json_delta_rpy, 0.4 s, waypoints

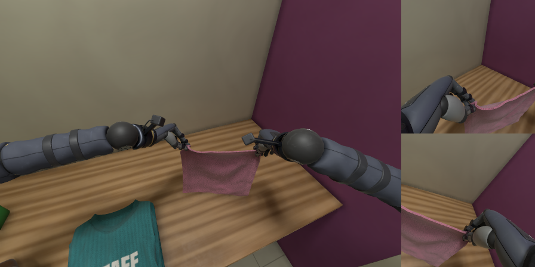R 497 -197 295, 17 6 -98, 98 -15 16, 0, tips 16 47 125, 23 57 127, 2 49 125, -12 47 122, -28 49 109. L 533 56 296, -1 -62 -78, -99 9 -6, 0, tips 16 -36 124, 22 -51 126, 6 -50 126, -12 -47 122, -28 -49 109. Base. Head 0 41. Camera 134 0 702, 75 0 -66, 0 -100 0

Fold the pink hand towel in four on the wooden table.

{"right": {"position": {"x": 25.0, "y": -2.6, "z": -32.9}, "rotation": {"roll": 0.4, "pitch": -0.6, "yaw": 0.0}, "thumb": {"thumb_x": 5.2, "thumb_y": 41.3, "thumb_z": -24.5}, "index": {"index_x": -4.1, "index_y": -28.5, "index_z": -13.4}, "middle": {"middle_x": 3.0, "middle_y": -9.9, "middle_z": -5.4}, "little": {"little_x": 0.5, "little_y": 0.3, "little_z": -0.1}}, "left": {"position": {"x": 25.8, "y": -4.6, "z": -35.1}, "rotation": {"roll": 0.5, "pitch": 0.0, "yaw": 0.9}, "thumb": {"thumb_x": 3.6, "thumb_y": -39.3, "thumb_z": -21.0}, "index": {"index_x": -3.9, "index_y": 25.8, "index_z": -13.3}, "middle": {"middle_x": -0.7, "middle_y": 11.6, "middle_z": -6.4}, "ring": {"ring_x": 0.0, "ring_y": -0.6, "ring_z": -0.2}, "little": {"little_x": 0.1, "little_y": -0.2, "little_z": 0.0}}}
